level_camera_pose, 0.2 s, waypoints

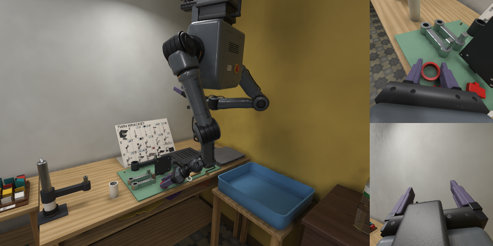R -37 107 1365, -81 -39 44, 50 -6 86, 94. L -106 604 932, -84 55 4, 5 0 100, 45. Base. Camera 1394, 1 26 97, 100 -2 0
R491527591419461544550494586094 L473651483416555504505500600045 B500500500

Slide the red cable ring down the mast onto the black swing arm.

L473648482416555504504500600039
